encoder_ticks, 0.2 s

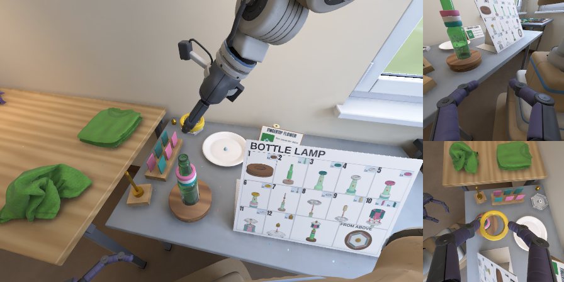R joints 137 31 -101 118 -57 17 -132, 402 -90 347, 34 39 -85, 76 -65 1, 48, tips 0 -32 146, 0 33 146. L joints 9 70 -58 125 -14 15 119, 219 137 77, 16 -93 -34, -99 -17 0, 55, tips 0 36 146, 0 -36 147. Torso joints 406. Base. Head -20 45. Camera 106 -26 578, 66 -24 -71, -34 -94 0
3608,2397,894,3387,1401,2241,550,48,0,-32,146,0,33,146,2146,2849,1383,3472,1889,2218,3398,55,0,36,146,0,-36,147,406,0,0,2048,1821,2559

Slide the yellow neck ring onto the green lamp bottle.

3543,2362,884,3414,1456,2175,523,33,0,-17,143,0,12,142,2145,2848,1383,3472,1889,2219,3398,55,0,36,146,0,-36,147,406,0,0,2048,1823,2559
